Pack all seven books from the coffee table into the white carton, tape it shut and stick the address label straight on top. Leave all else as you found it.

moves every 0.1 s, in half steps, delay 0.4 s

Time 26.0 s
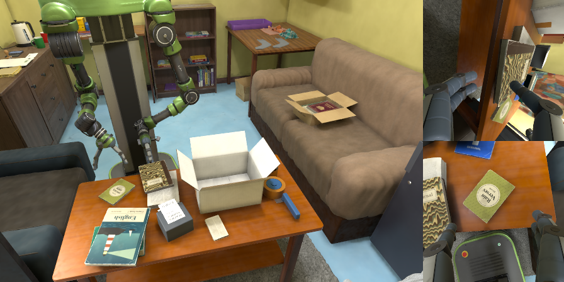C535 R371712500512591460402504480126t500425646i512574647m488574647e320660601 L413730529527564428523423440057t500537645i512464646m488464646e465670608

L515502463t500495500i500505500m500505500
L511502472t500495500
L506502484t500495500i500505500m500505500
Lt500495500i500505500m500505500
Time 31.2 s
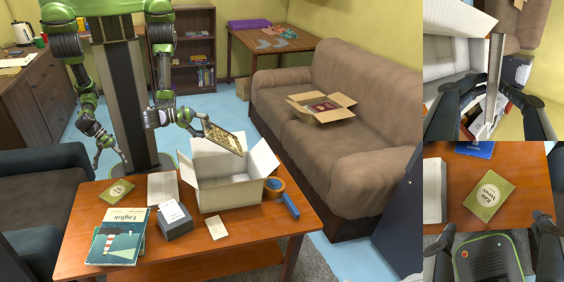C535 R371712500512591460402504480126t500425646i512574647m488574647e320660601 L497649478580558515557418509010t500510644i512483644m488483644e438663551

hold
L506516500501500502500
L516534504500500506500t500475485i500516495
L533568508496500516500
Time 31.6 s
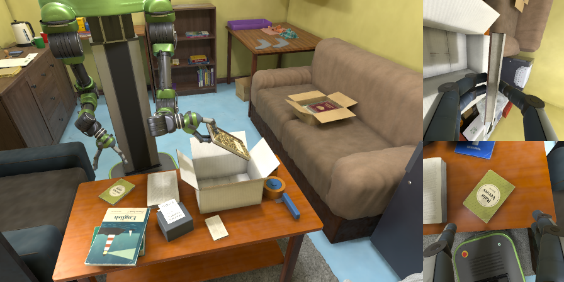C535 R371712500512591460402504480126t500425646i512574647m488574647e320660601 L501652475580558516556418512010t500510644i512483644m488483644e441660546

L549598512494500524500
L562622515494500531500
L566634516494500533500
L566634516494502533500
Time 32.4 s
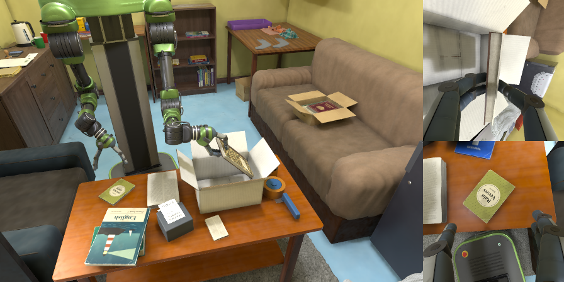C535 R371712500512591460402504480126t500425646i512574647m488574647e320660601 L513676477567573514572432514010t500510643i512483645m488483644e446662550

L504548501498500501500
L494542500497500505500
L483544498497500511500t500481490i500513496m500512496
L476546496498500515500t500493497i500505499m500504499
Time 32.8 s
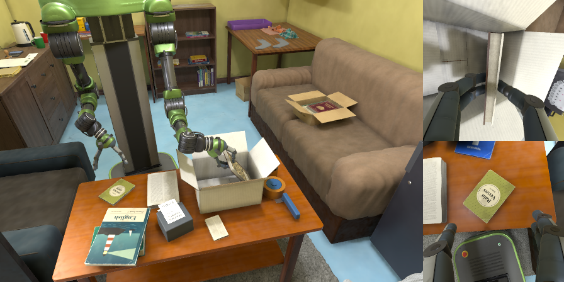C535 R371712500512591460402504480126t500425646i512574647m488574647e320660601 L520694479558581512579441516010t500510643i512483645m488483645e450663552

L472546497498500515500t500501500i500499500m500500499
L472540497498500515500t500503500i500499499m500499499
L474532496497500513500t500502500i500502499m500502499
L476524496497500511500t500502500i500501499m500501499
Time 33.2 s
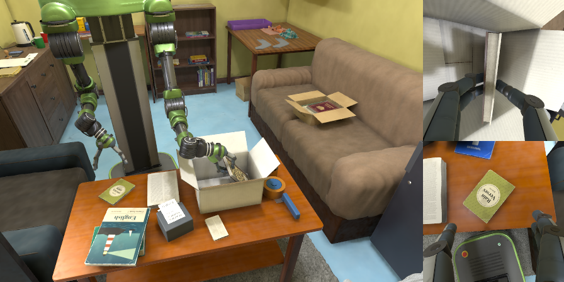C535 R371712500512591460402504480126t500425646i512574647m488574647e320660601 L519702478555583511581444517010t500509643i512482645m488482645e450663552

L474520496497502511500t500506501i500497500m500497500
L477524498495502514500t500519502i500488501m500488501
L481530497496500518500t500513502i500492501m500492501
L487540499496500524500t500514501i500485500m500485501
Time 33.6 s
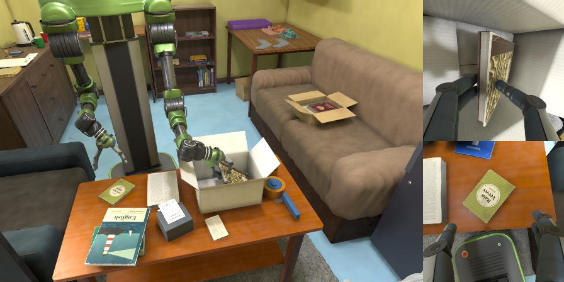C535 R371712500512591460402504480126t500425646i512574647m488574647e320660601 L514708477548587510586451517015t500512643i512479646m488479645e450663552

L491546498495500526500t500506500
L496546499494500524500t500509500i500486499m500486499
L500542500495500520500t500507500i500489499m500489499
L502534501498500515500t500508500i500489499m500488499
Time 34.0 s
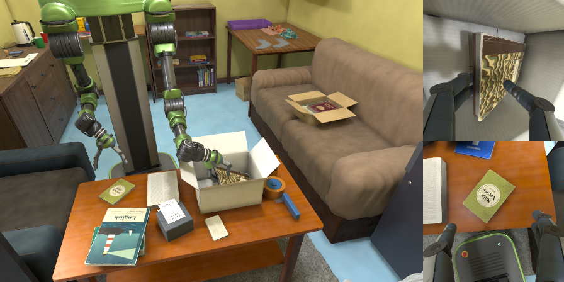C535 R371712500512591460402504480126t500425646i512574647m488574647e320660601 L510713477540591508589459518040t500527645i512470647m488469646e449663552

L507526502499500511500t500508500i500490499m500489499
L509522502498500507500t500508500i500491499m500491499
L509522504497500505500t500509500i500492499m500492499
L509522502497500505500t500507500i500494500m500494500
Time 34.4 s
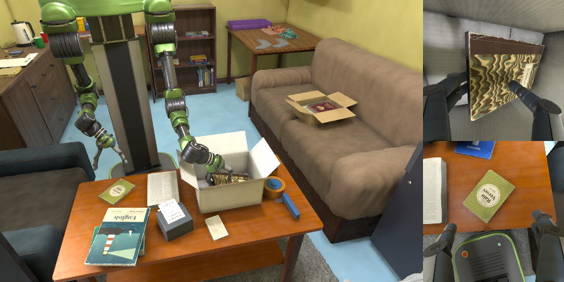C535 R371712500512591460402504480126t500425646i512574647m488574647e320660601 L509721476528596506594472519066t500536645i512453646m488453646e451662552

L509522504500500506500t500508500i500494500m500494500
L509522502500500506500t500506500i500496501m500495500
L507522502500500506500t500508500i500496501m500495500
L505522503497500505500i500503501m500503501
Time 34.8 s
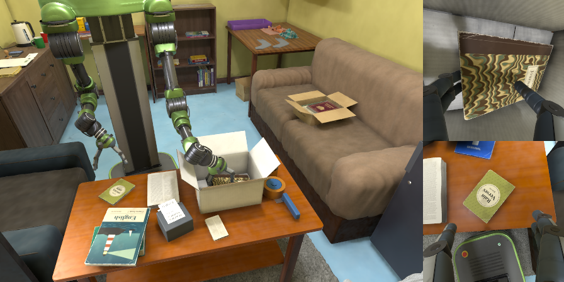C535 R371712500512591460402504480126t500425646i512574647m488574647e320660601 L511724477524597505595476519088t500547645i512441645m488441645e453662551

L498520501i500508501m500508501
L481518497499500502500m500508501
L467512494i500506501m500506501
L469494494
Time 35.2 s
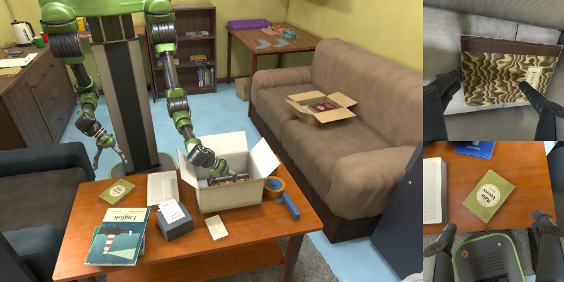C535 R371712500512591460402504480126t500425646i512574647m488574647e320660601 L512728477520598504596479519103t500555646i512435646m488435645e454661550

L481470497t500496500i500505500m500505500
L484432502499504498500t500488500i500512500m500513500
L482400509500508494500t500488500i500512500m500512500
L473372515501512489500t500488500i500512500m500513500
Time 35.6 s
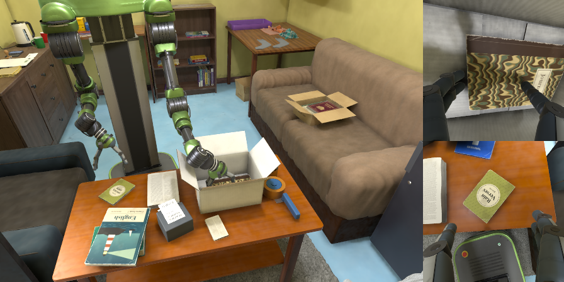C535 R371712500512591460402504480126t500425646i512574647m488574647e320660601 L509731476519598504596481519097t500557645i512443646m488443646e454661550

L466356519502516485500t500488500i500512500m500512500
L458348521501518481500t500496500i500503500m500503500
L452346523501520479500t500486498i500511499m500510499
L447348526502522477500t500499500i500501500m500501500
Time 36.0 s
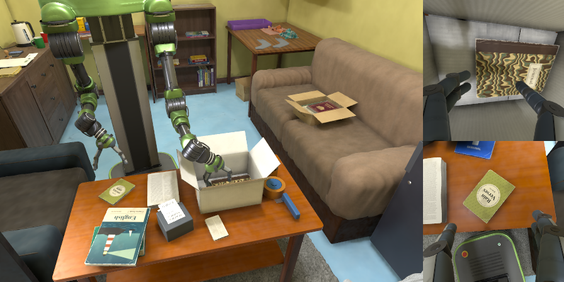C535 R371712500512591460402504480126t500425646i512574647m488574647e320660601 L506718476521598503596479517075t500546646i512454646m488455646e451663553

L446352529502524475500t500487498i500510499m500511499
L442366532502526475500t500502501i500501501m500501501
L444386529502526475500
L460426521502518483500t500505501
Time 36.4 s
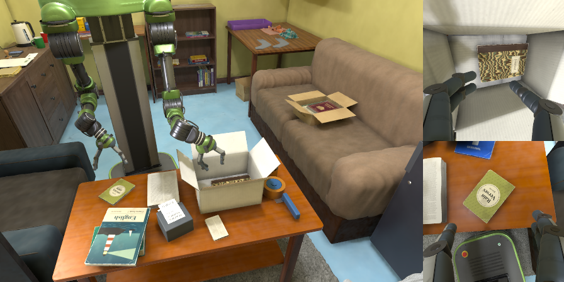C535 R371712500512591460402504480126t500425646i512574647m488574647e320660601 L499693480531595500595469506052t500534645i512465646m488465646e446667560

L478464512501510489500i500499500
hold
hold
hold
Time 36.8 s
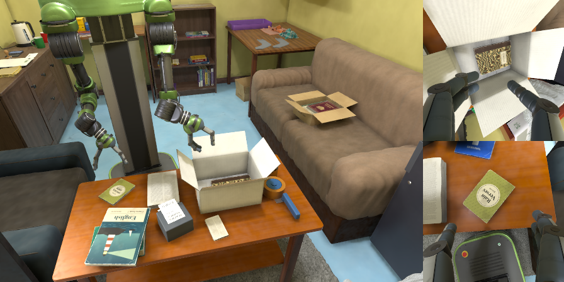C535 R371712500512591460402504480126t500425646i512574647m488574647e320660601 L490671484544589495589455492050t500534646i512467647m488467647e441669564

R498480492t500496498i500504498m500504498 L478486494500506500500
R494454479498500501500t500487492i500512492m500512492 L448476485498514499500
R490416455499500502500t500479486i500521486m500520486 L414482471495528495500
R483398436499502504500 L388500461492540492500
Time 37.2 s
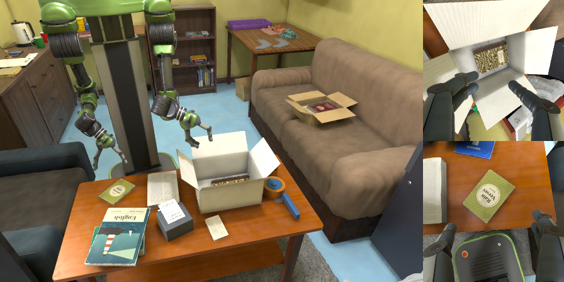C535 R371712500512591460402504480126t500425646i512574647m488574647e320660601 L489668485547588494588453490051t500535646i512466647m488467647e440670566

R470418411498502507500m500511493 L372520455489550490500
R458458397498504509500i500504497 L365536451487556489500
R461492417 L369552450485558490500
R475502453 L380562453487558491500
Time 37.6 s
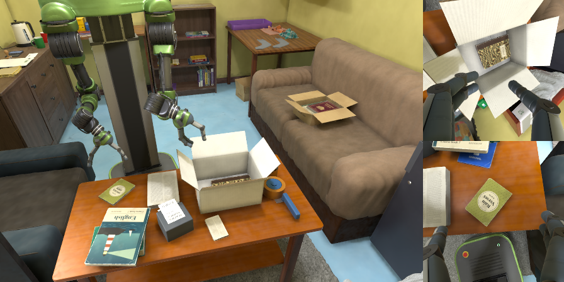C535 R370703495511591459402503480126t500409636i512589638m488588638e323662599 L479665482547587488585451482051t500535646i512466647m488467647e438670565

L416550471490542494500
L455528487
R501502502
hold
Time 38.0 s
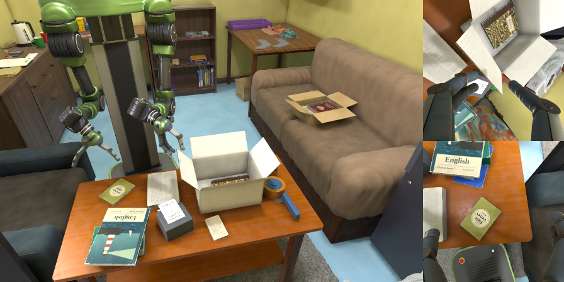C535 R364695480507591459402499481126t500404632i512595633m488596633e332670583 L457671473546582467572444460051t500535646i512466647m488467647e433672574

L500504500
hold
hold
hold
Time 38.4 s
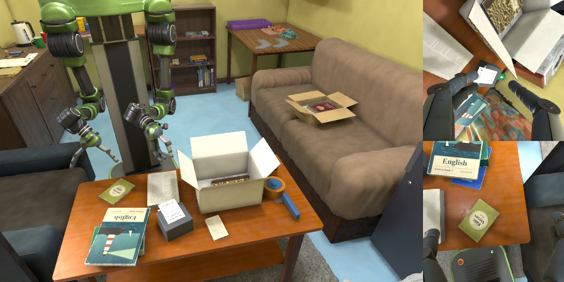C535 R364695479507591458402499481126t500404631i512595633m488596633e333671581 L449675470542580458565441452051t500535646i512466647m488467647e433673579

R501500504
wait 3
R472508472499500502500 L484520494498510499500
R449512447499502504500 L465542484495522495500
R449512447 L439574473492538492500
L420598463489550490500
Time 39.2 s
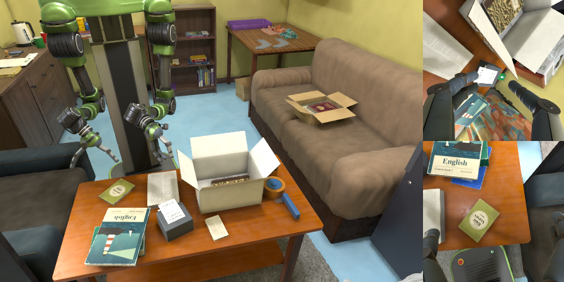C535 R364695479507591458402499481126t500404631i512595633m488596633e333671581 L449676469542581458565441452051t500535646i512466647m488467647e433673579

L406612459487558489500
L401618456487562489500
L399618454485564490500
L401620454487564491500
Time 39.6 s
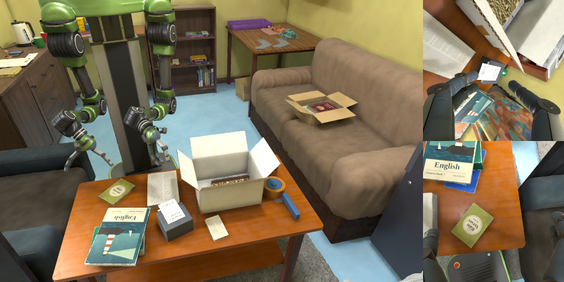C535 R358696473505591458402497482126t500404631i512595633m488596633e336672576 L444681467539579452559439447051t500535646i512466647m488467647e433674583

R500502500 L406614457487560491500
L413604461490556492500
L423594467490550492500
L434582470492542494500
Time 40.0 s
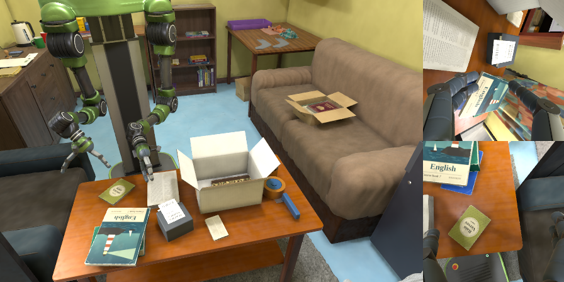C535 R357696472505591458402497482126t500404631i512595633m488596633e336673574 L428700459526572436534431436051t500535646i512466647m488467647e434675588

L451564478495532495500
L470538487498520499500
hold
hold
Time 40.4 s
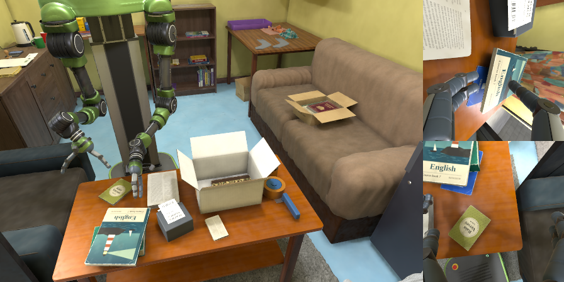C535 R357697472505591458402497482126t500404631i512595633m488596633e336673574 L413717451507566425509425434051t500535646i512466647m488467647e433674584

hold
hold
L501504481
L502504460
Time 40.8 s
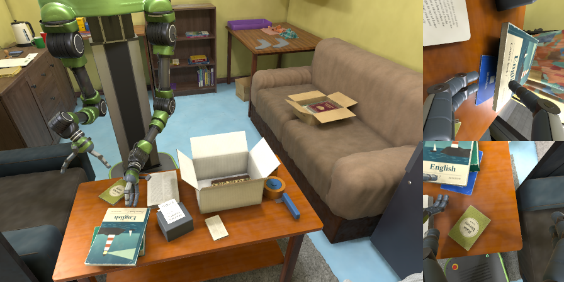C535 R357697472505591458402497482126t500404631i512595633m488596633e336673574 L406725448498565424498424435051t500535646i512466647m488467647e432673579

L502504444
L500502438t500496500i500505500m500505500
L500502444t500495500m500506500
L498502455t500495500i500505500m500506500
